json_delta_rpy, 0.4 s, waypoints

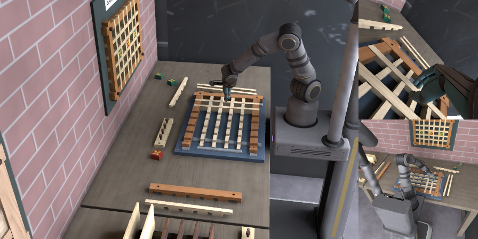R 400 -122 55, 1 0 -100, 0 -100 0, 16, tips 13 25 104, 17 54 105, 3 54 105. Base. Camera 275 1659 1072, 17 -83 -54, -98 -18 -2

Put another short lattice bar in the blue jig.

{"arm": {"position": {"x": 14.0, "y": -171.9, "z": -17.6}, "rotation": {"roll": 0.1, "pitch": 0.7, "yaw": -3.7}, "grip": 0.21, "thumb": {"thumb_x": -0.3, "thumb_y": -0.7, "thumb_z": 0.2}, "index": {"index_x": -0.1, "index_y": 0.0, "index_z": 0.1}, "middle": {"middle_x": 0.0, "middle_y": -0.5, "middle_z": -0.4}}, "base": {"forward": 0.1, "left": 0.0, "turn_left": 0.0}}
